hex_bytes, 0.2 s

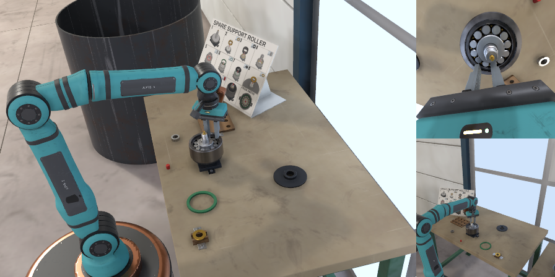R -78 959 1351, 0 100 0, -94 0 33, 22. Base. Camera 1063, -6 59 81, 100 10 0

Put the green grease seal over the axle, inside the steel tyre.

8008007CD800800800BB6800800800
